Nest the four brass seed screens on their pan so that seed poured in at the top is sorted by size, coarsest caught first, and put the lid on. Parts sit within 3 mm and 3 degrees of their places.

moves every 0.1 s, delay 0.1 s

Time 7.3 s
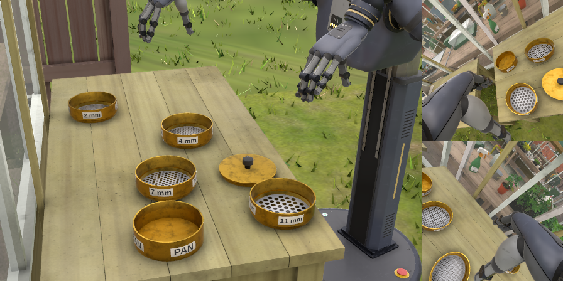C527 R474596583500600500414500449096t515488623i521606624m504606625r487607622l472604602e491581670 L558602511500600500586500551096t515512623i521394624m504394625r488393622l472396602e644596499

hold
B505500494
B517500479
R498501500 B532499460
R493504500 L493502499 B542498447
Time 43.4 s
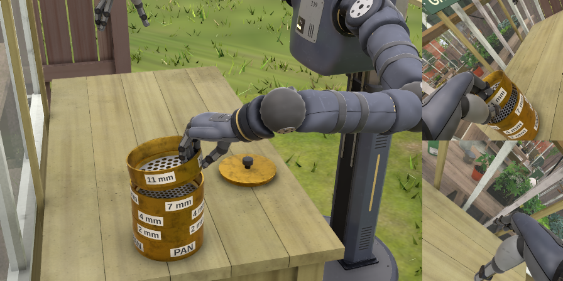C527 R442596604500600500405500469096t515488623i521606624m504606625r487607622l472604602e478581685 L496626476467592520580539455001t516463624i521444625m504450624r487451621l473442610e601603487

L501508500
L499508500501500503500
L499509501501500504500
L501508500501500505500
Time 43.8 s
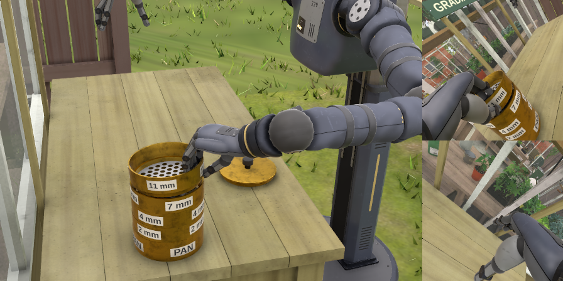C527 R442596604500600500405500469096t515488623i521606624m504606625r487607622l472604602e478581685 L496631476461589521578545456001t516463624i521444625m504450624r487451621l473442610e602605488

L502507499501500505500
L502504499500500504500
hold
hold
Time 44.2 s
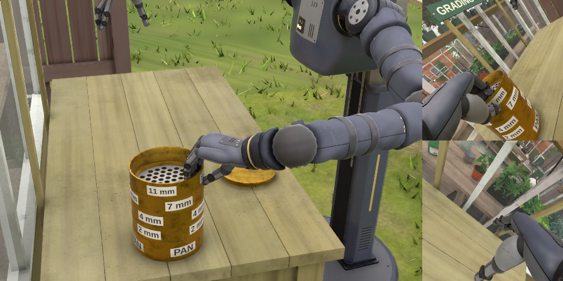C527 R442596604500600500405500469096t515488623i521606624m504606625r487607622l472604602e478581685 L496634476456587522575549456001t516463624i521444625m504450624r487451622l473442610e603607488

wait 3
L501499500t496486495r501504498
hold
hold
L500499500500499500500t497490497i500506499m500501500r501503499
L500498500t499497499i500502500r500501500l500501500
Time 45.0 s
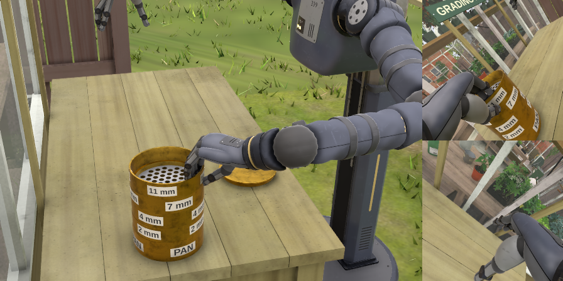C527 R442596604500600500405500469096t515488623i521606624m504606625r487607622l472604602e478581685 L496634476456587522575549456001t515463624i521444625m504450624r487451622l473441610e603606488

L501496500t500501500i500499500m500499500r500499500l500499500
L501492500t500502500i500498499m500498500r500498500l500498500
L501483500t500502500i500497500m500496500r500496500l501497500
L501476502500501500500t500503500i500495500m500495500r500495500l500495500
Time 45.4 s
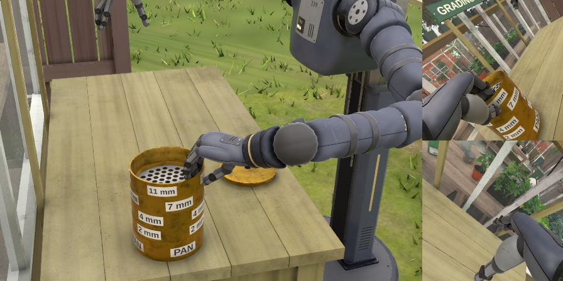C527 R442596604500600500405500469096t515488623i521606624m504606625r487607622l472604602e478581685 L497631476456587522576549456006t516466625i521443625m504449624r487449622l472440610e604605488

L503473511499503498500t500510499i500488500m500484500r500484500l500489500
L507473521498506496500t500518500i500482500m500479501r500480500l499483500
L512486534496509494500t500514500m500482501r501485500l500486499
L516504545495512492500m500489500r500489500
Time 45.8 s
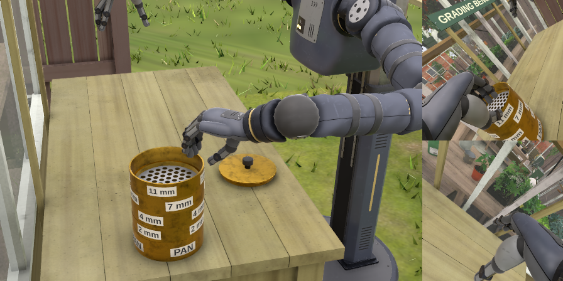C527 R442596604500600500405500469096t515488623i521606624m504606625r487607622l472604602e478581685 L499620482461589522575545450036t515479625i521427626m504430625r487431622l472425610e606598487

L517516549495513492500i500498500m500495500r500493500
L516521547495513492500
L516523545494512492500
L516524545494512493500
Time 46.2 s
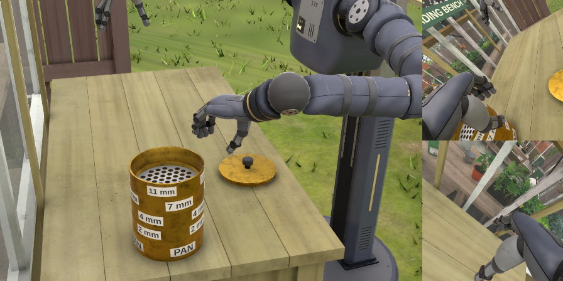C527 R442596604500600500405500469096t515488623i521606624m504606625r487607622l472604602e478581685 L507627503477595520568531433046t515484625i521423626m504423625r487423622l472421609e610595487

L516525546494512494500
L516526546494512494500
L516526545493512494500
L516526545493512494500
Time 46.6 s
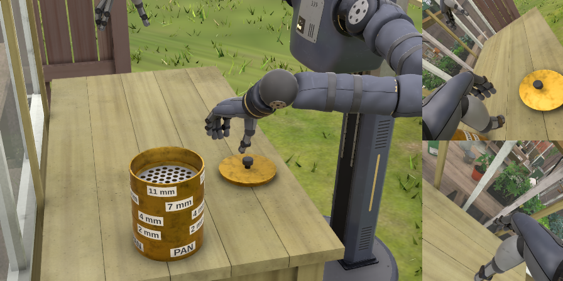C527 R442596605500600500405500469096t515488623i521606624m504606625r487607622l472604602e478581685 L514639522489599513557517420046t515484625i521423626m504423625r487422622l472421609e608598487

L516527544493512495500
L515528542493511495500
L512526535494509496500
L509521526496506498500
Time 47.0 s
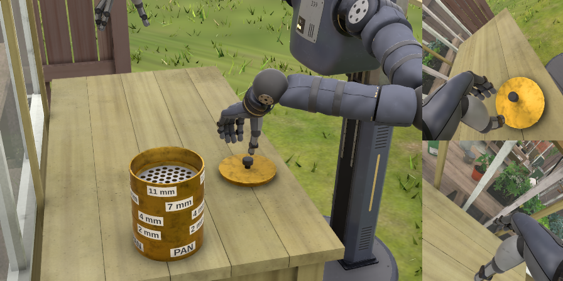C527 R442596604500600500405500469096t515488623i521606624m504606625r487607622l472604602e478581685 L521651541499600503543503410046t515484625i521423626m504423625r487422622l472421609e603607488

L505512513498503499500
L502504504
hold
hold
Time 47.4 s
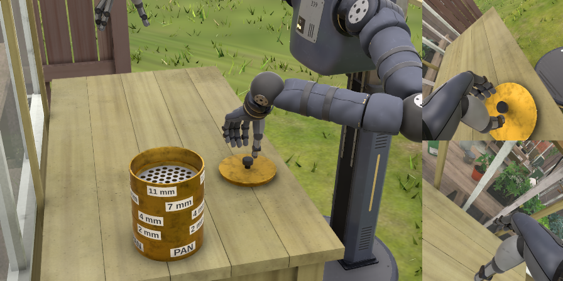C527 R442596604500600500405500469096t515488623i521606624m504606625r487607622l472604602e478581685 L523656546500600500540500408046t515484625i521423626m504423625r487422622l472421609e601609489

L500509500t500493500i500505500m500505500r500506500l500506500
L500518500500501500500
L500519500i500505500m500505500r500506499l500506500
L500515500t500495500i500506500m500505500r500506499l500506500
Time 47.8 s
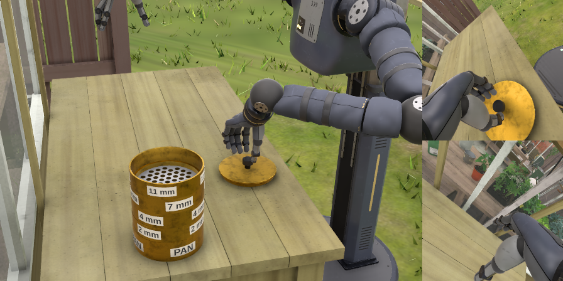C527 R442596604500600500405500469096t515488623i521606624m504606625r487607622l472604602e478581685 L523662545500600500539500408035t515478625i521428626m504428625r487428622l472427609e601611490

L500510500t500496500i500506500m500505500r500506500l500506500
L500505500t500496500i500506500m500505500l500505500
L500502500t500495500i500506500m500505500r500505500l500505500
Lt499495500i500506500m500505500r500505500l500505500
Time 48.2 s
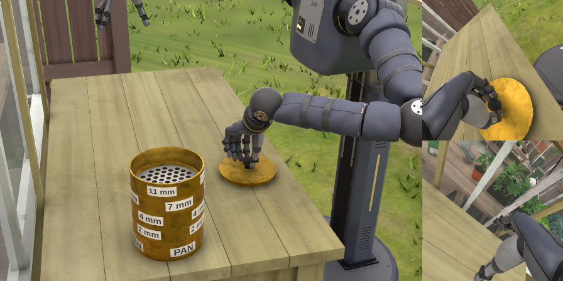C527 R442596605500600500405500469096t515488623i521606624m504606625r487607622l472604602e478581685 L523664545500600500539500408024t516473625i521435626m504434625r487435622l472433609e602612490

Lt499500500i500501500m500505500r500505500l500505500
Lt500498499i500503499m500501500r500506500l500505500
Lt501490497i500506498m500501499r500504500
Lt502482495i500509497m500503498
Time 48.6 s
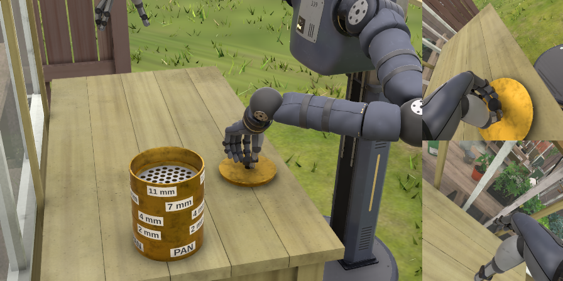C527 R442596605500600500405500469096t515488623i521606624m504606625r487607622l472604602e478581685 L523664545500600500539500408021t515473624i521436626m504436626r487442622l472440609e602612490

hold
Lt501485496i499509498
L500498500t501485496m501504499
L500496500i499510497m501505498
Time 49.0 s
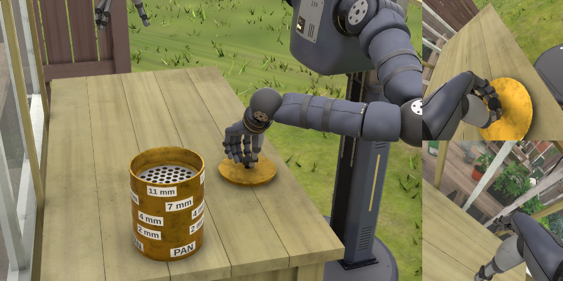C527 R442596604500600500405500469096t515488623i521606624m504606625r487607622l472604602e478581685 L523664545500600500539500408020t515471624i521436626m504436625r487442622l472440609e602612490

L500491500i499511496
L500485501t501484495
L497476496500498500500
L491466486499494500500t501482494i500512496
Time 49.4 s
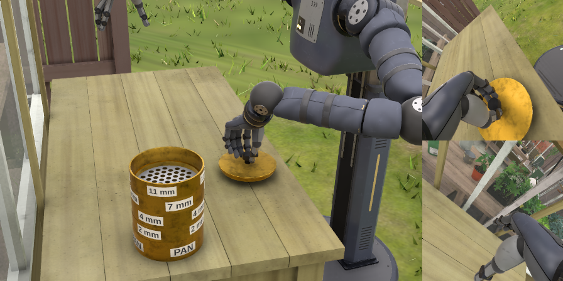C527 R442596604500600500405500469096t515488623i521606624m504606625r487607622l472604602e478581685 L523658545500600500540500408020t515471624i521436626m504436625r487442622l472440609e601610489

L485459478499491500500t502481494m500506498
L482456474500490499500
L482457473500489499500
L481457472499488500500
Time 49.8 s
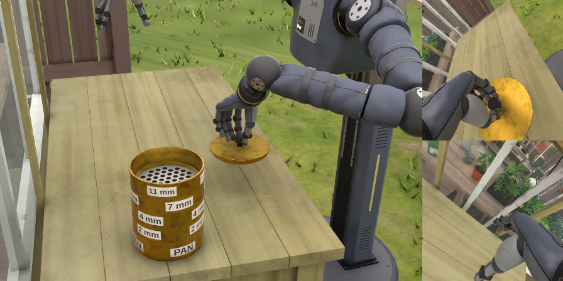C527 R442596604500600500405500469096t515488623i521606624m504606625r487607622l472604602e478581685 L516640534501600500553499415019t516470624i522436626m504436625r487442622l472440609e599604487

L481457471499488500500
L481458471499489500500
L480459471499488499500
L479459470499488499500
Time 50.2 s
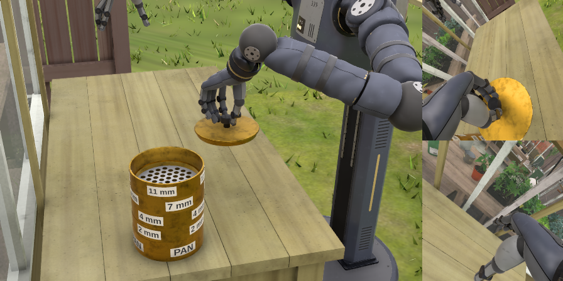C527 R442596604500600500405500469096t515488623i521606624m504606625r487607622l472604602e478581685 L507621521501600499567498426019t516470624i522436626m504436625r487442622l472440609e592601487

L477466467499487500500
L474480461499484500500
L471491457499482499500
L470497455499482499500
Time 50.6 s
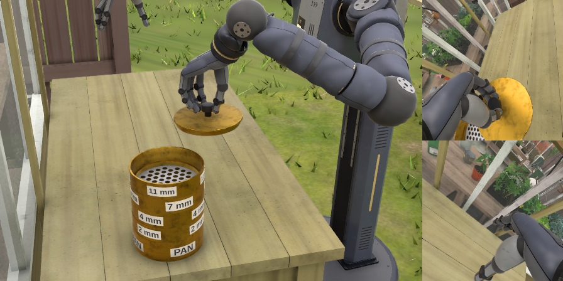C527 R443596605500600500405500469096t515488623i521606624m504606625r487607622l472604602e478581685 L496611504503600498583497444019t516470624i522436626m504436625r487442622l472440609e582599487

L469501454499482499500
L469504454499482500500
L473506459499484500500
L478508467499487500500
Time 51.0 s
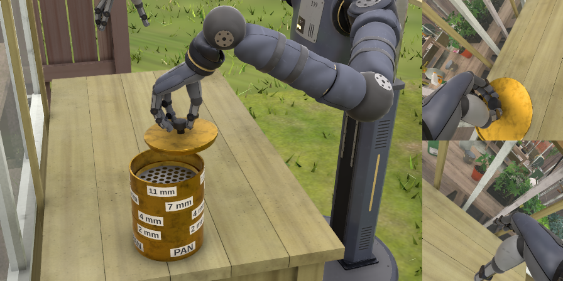C527 R442596604500600500405500469096t515488623i521606624m504606625r487607622l472604602e478581685 L483612485505600500594495467019t516470624i522436626m504436625r487442622l472440609e571598489

L485508478498491500500
hold
L499501499
hold
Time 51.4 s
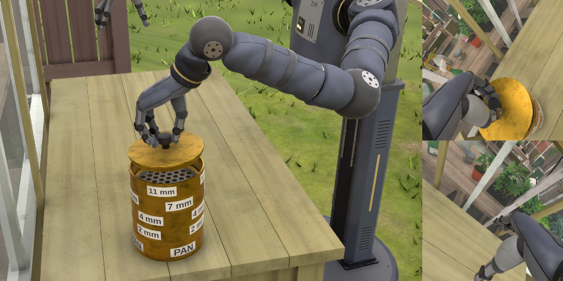C527 R442596604500600500405500469096t515488623i521606624m504606625r487607622l472604602e478581685 L479614479505600499597495475019t516470624i522436626m504436625r487442622l472440609e568597490

hold
L501506500499500501500
L502512500499500502500
L502513500500500502500
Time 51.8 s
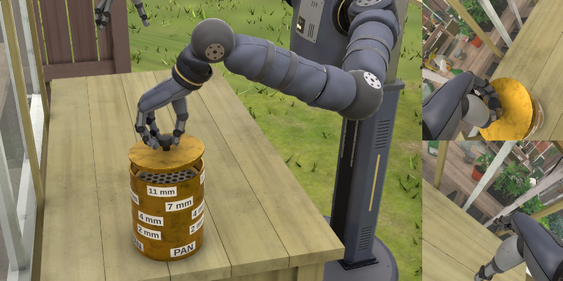C527 R442596604500600500405500469096t515488623i521606624m504606625r487607622l472604602e478581685 L480617479504600498597496475019t516470624i522436626m504436625r487442622l472440609e570599490

L500510500
L499508500500500502500
L499507501501500503500
L500507500501500503500
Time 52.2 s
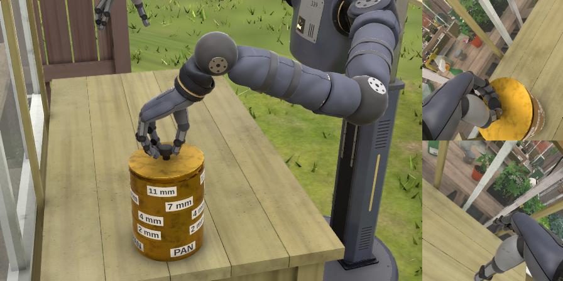C527 R442596604500600500405500469096t515488623i521606624m504606625r487607622l472604602e478581685 L479621479501600499597499475019t516470624i522436626m504436625r487442622l472440609e573601490

L501507500501500503500
L501504500
hold
hold
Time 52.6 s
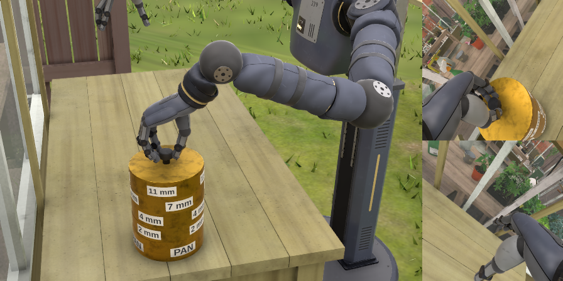C527 R442596605500600500405500469096t515488623i521606624m504606625r487607622l472604602e478581685 L479622479498600499597502475019t516470624i522436625m504436625r487442622l472440609e574602490

Lt502486496i499510497m501505498
L500500500t501495499i499503499m500502499
L500497500t500501500i500499500m500499500r500499500l500499500
L500493500t500502500i500498500m500498500r500497500l500497500
L500485500t500503500i500497500m500497500r500496500l500496500
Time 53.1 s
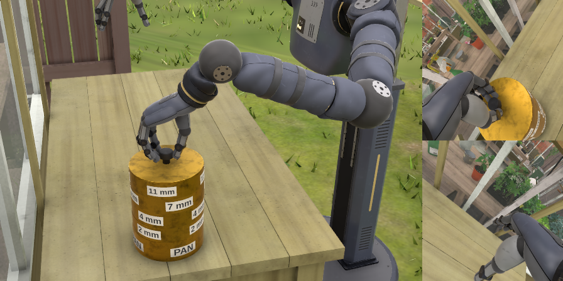C527 R442596604500600500405500469096t515488623i521606624m504606625r487607622l472604602e478581685 L479621479498600499597502475023t516472624i522434626m504434625r487441622l472439609e574602490

L501477500t500504500i500496500m500496500r500495500l500495500
L507472498t500511500i500489500m500489500r500487500l498483500
L515471496t499518500i500482500m500482500r500481500l499477501
L523473494l500484501
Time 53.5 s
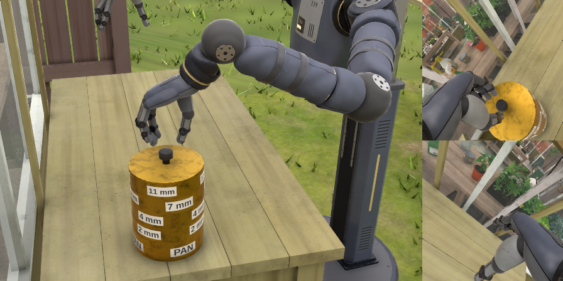C527 R442596605500600500405500469096t515488623i521606624m504606625r487607622l472604602e478581685 L482610478498600499597502475045t515483625i522423626m504423626r487427622l470421610e574597489

L527476493501500500500i499492500r500487500l503494499
L525481494l502497499
L520488496
L511495497
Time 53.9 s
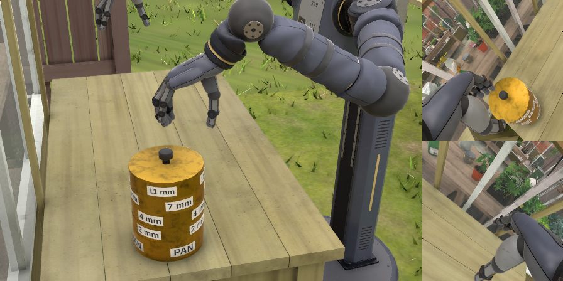C527 R443596604500600500405500469096t515488623i521606624m504606625r487607622l472604602e478581685 L493602476498600500597502475063t515492624i521415626m504414625r487415622l473413609e581594487

hold
L500500500
hold
hold
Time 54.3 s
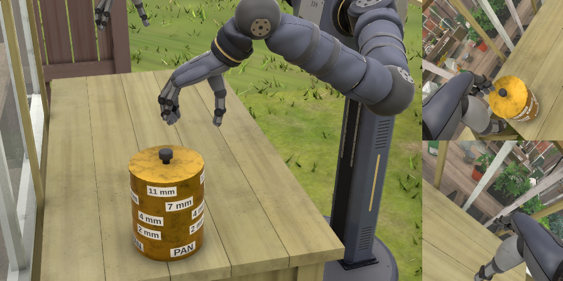C527 R442596604500600500405500469096t515488623i521606624m504606625r487607622l472604602e478581685 L494602475498600500597502475063t515492624i521415626m504414625r487414622l472412609e582594486

hold
hold
hold
hold
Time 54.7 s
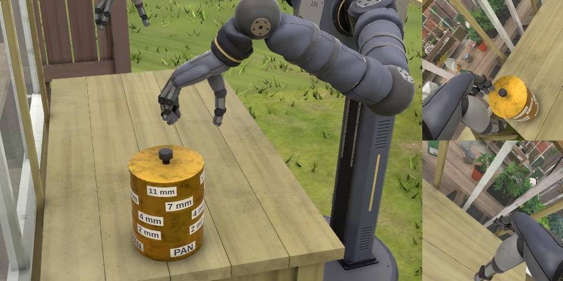C527 R442596604500600500405500469096t515488623i521606624m504606625r487607622l472604602e478581685 L494602475498600500597502475063t515492624i521415626m504414625r487414622l472412609e582594486

hold
hold
hold
hold
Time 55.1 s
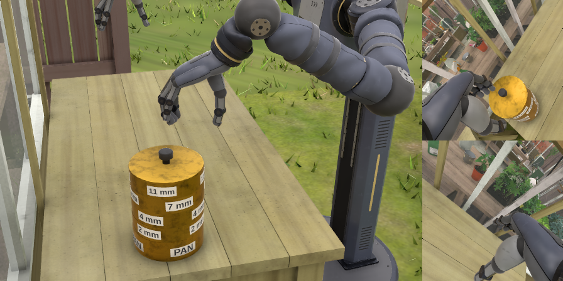C527 R442596604500600500405500469096t515488623i521606624m504606625r487607622l472604602e478581685 L494602475498600500597502475063t515492624i521415626m504414625r487414622l472412609e582594486

done
